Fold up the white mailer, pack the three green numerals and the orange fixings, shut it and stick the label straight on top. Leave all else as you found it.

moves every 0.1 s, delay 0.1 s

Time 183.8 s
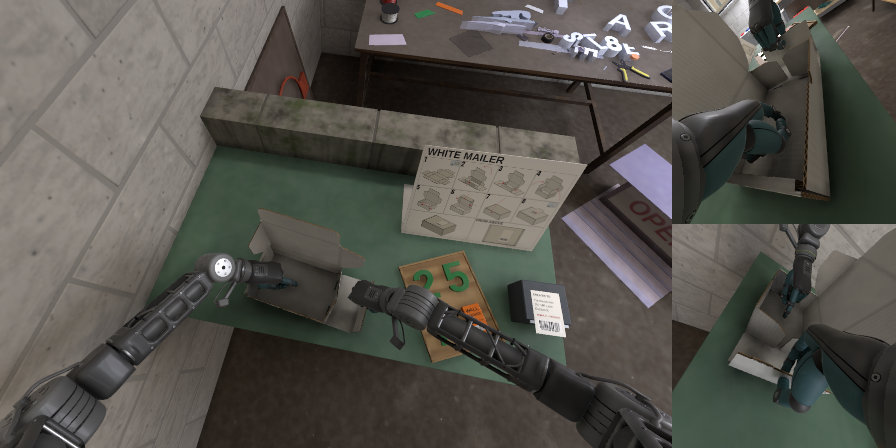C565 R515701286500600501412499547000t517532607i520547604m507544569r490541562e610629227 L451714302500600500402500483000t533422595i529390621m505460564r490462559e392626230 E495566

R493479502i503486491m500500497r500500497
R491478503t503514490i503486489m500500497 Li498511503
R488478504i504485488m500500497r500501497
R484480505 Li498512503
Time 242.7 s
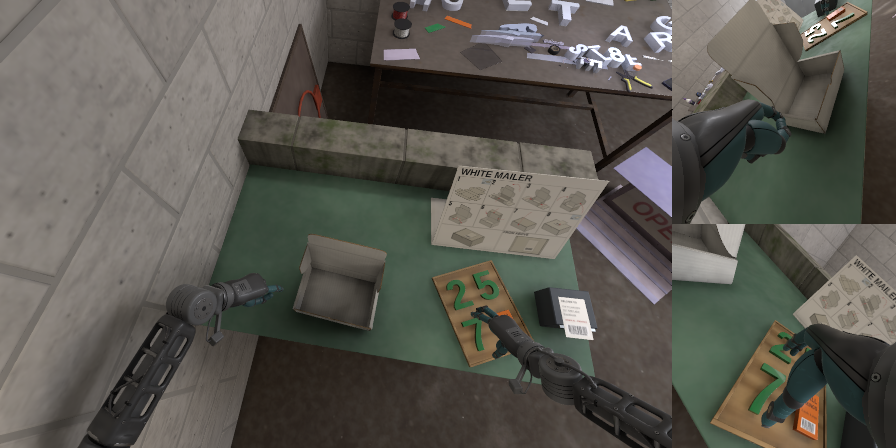C566 R608716262500600500475500597096t515489623i524605624m507605625r490540566e641594194 L448701284494600499418494443000t533422595i528391622m505460564r490462559e401636190 E495566

hold
hold
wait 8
R501513501
R501526501
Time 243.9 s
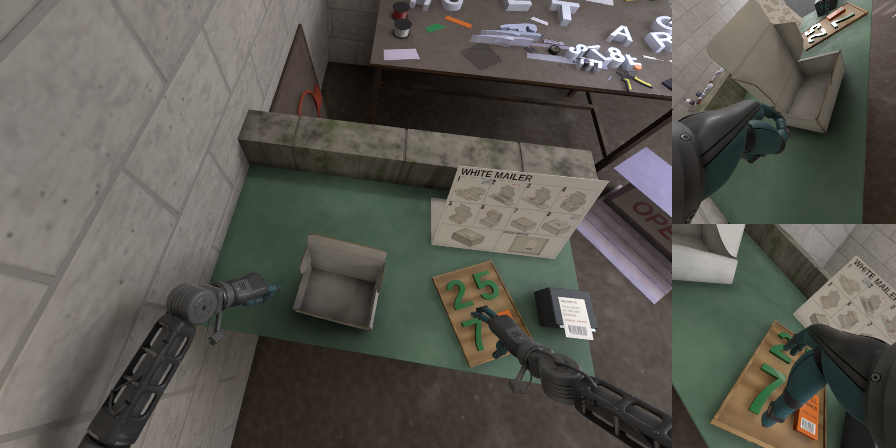C566 R608718262501600500475500597096t515489623i524605624m507605625r490540566e640596194 L448701285494600499418494443000t533422595i528391622m505460564r490462559e401636190 E495566

R499532501 L499500500
R499530501
R500519501
hold
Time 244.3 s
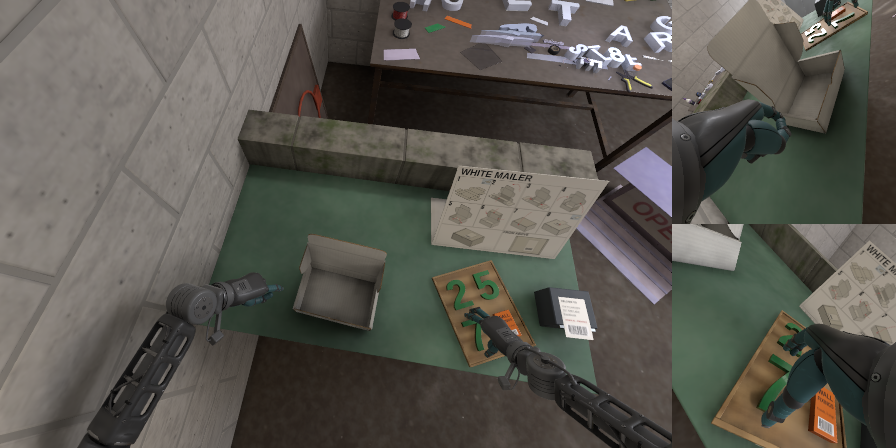C566 R608730263500600500474500597096t515489623i524605624m507605625r490540566e634607192 L447701285494600499418494443000t533422595i528391622m505460564r490462559e401636190 E495566

hold
hold
hold
hold
hold
